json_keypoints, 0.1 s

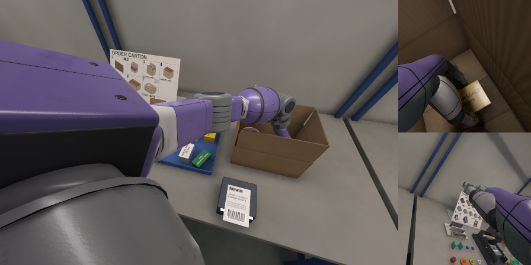R 467 -370 331, 49 8 -87, 85 15 50, 30, tips 55 104 74, 26 144 97, 4 153 102, -18 147 95. L 540 166 52, -31 20 -93, -51 79 34, 61, tips 15 -8 125, 21 -85 126, 4 -84 125, -13 -85 121. Base. Head 51 48. Camera 69 61 601, 42 52 -75, 77 -63 0
{"right": {"points": [408.1, -379.6, 435.0, 446.0, -373.2, 318.6, 488.5, -365.9, 343.5], "thumb": [55.2, 103.7, 74.3], "index": [26.4, 143.6, 96.7], "middle": [4.4, 153.4, 102.2], "ring": [-17.8, 147.0, 95.3]}, "left": {"points": [577.3, 141.3, 163.2, 519.9, 197.7, 65.4, 561.0, 133.6, 37.9], "thumb": [15.4, -8.5, 124.7], "index": [20.9, -84.6, 125.5], "middle": [4.0, -84.2, 125.0], "ring": [-12.7, -84.9, 121.4]}, "base": [0.0, 0.0, 0.000], "head": [0.886, 0.841]}

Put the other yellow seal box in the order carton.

{"right": {"points": [407.8, -379.4, 435.3, 445.8, -373.0, 319.0, 488.0, -365.9, 343.7], "thumb": [55.2, 103.7, 74.2], "middle": [4.3, 153.0, 102.8], "ring": [-17.8, 147.1, 95.5]}, "left": {"points": [578.1, 142.2, 206.2, 520.4, 198.4, 108.4, 561.6, 134.4, 80.9], "thumb": [15.4, -9.0, 124.7], "index": [20.7, -84.9, 125.5], "middle": [4.1, -84.4, 125.0], "ring": [-12.7, -85.1, 121.4]}}
